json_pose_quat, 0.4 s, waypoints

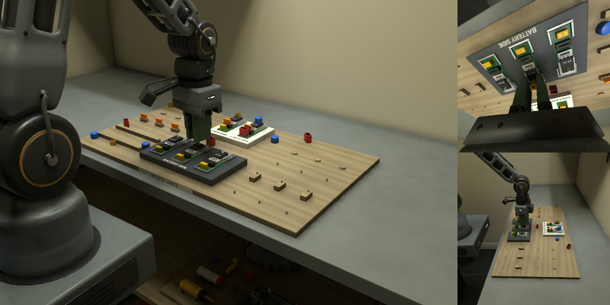R 423 3 71, 1 -1 -100, 23 97 -1, 13. Base. Camera -215 -549 426, 72 54 -43, 59 -81 -2
{"arm": {"position": [0.423, 0.003, 0.071], "rotation": [0.003, 0.118, 0.993, -0.004], "gripper": 0.013}, "base": [0.000, 0.000, 0.000]}

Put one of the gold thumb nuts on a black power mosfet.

{"arm": {"position": [0.424, 0.002, 0.063], "rotation": [0.000, 0.118, 0.993, -0.002], "gripper": 0.000}}
